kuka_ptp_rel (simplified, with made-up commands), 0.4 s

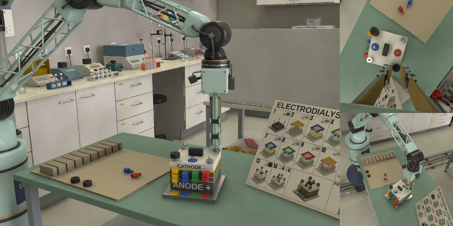R joints 12 46 68 0 66 169, 952 -198 999, 0 0 -100, 2 100 0, 27. Torso joints 36. Base. Camera 1005 -1465 1397, -15 96 -23, 99 15 -3

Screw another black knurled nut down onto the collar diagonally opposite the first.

PTP_REL {A1 -0.02, A2 0.05, A3 -0.20, A4 0.04, A5 0.25, A6 -3.78}
GRIP(42.5)
